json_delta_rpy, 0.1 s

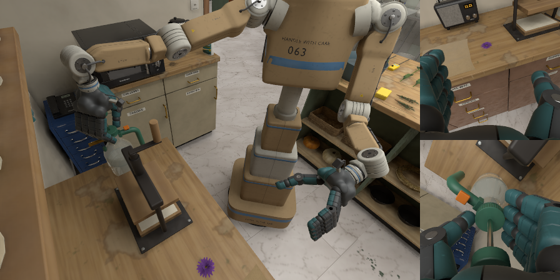R 522 -714 236, -1 1 -100, 99 -17 -1, 49, tips 0 -40 180, 43 35 183, 14 35 183, -14 35 183, -43 35 183. L 650 -16 154, 50 -78 -39, -86 -49 -13, 150, tips 0 90 180, 43 -86 183, 14 -86 183, -14 -86 183, -43 -86 183. Camera 1046 -230 797, -69 -13 -71, -19 98 1

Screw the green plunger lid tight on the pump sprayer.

{"right": {"position": {"x": -0.5, "y": 0.9, "z": 0.1}, "rotation": {"roll": -0.1, "pitch": -0.3, "yaw": 0.0}, "grip": 0.39, "thumb": {"thumb_x": 0.0, "thumb_y": -5.6, "thumb_z": -0.1}, "index": {"index_x": 0.0, "index_y": 4.6, "index_z": 0.0}, "middle": {"middle_x": 0.0, "middle_y": 4.6, "middle_z": 0.0}, "ring": {"ring_x": 0.0, "ring_y": 4.6, "ring_z": 0.0}, "little": {"little_x": 0.0, "little_y": 4.6, "little_z": 0.0}}, "left": {"position": {"x": -0.1, "y": 0.4, "z": 0.1}}}
